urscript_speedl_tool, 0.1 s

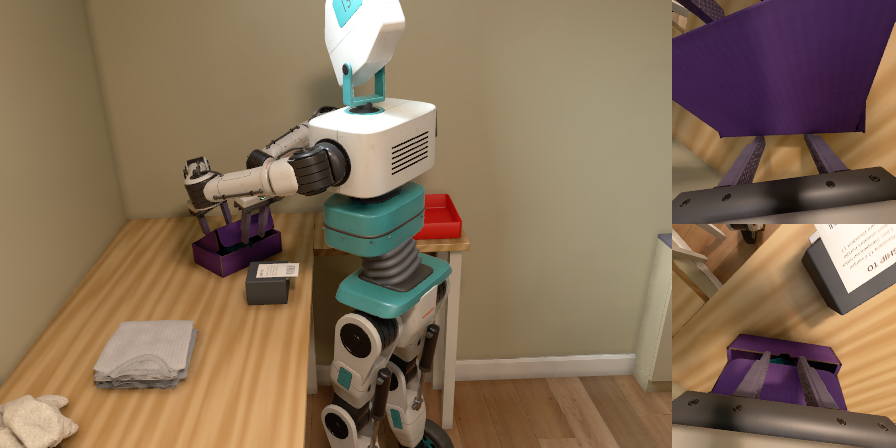R -280 772 1655, -19 96 20, -70 1 -71, 50. L -404 816 1772, 11 96 26, -70 26 -67, 70. Base. Camera 873, -1 41 91, 100 4 0

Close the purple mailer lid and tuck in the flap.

speedl(in_tool([-0.005, 0.002, 0.028, -0.04, 0.64, -0.04]), a=5) # right
rq_move(156) # right
speedl(in_tool([0.000, 0.000, 0.000, 0.00, 0.00, 0.00]), a=5) # left
rq_move(116) # left
set_base([0.000, 0.000, 0.00])
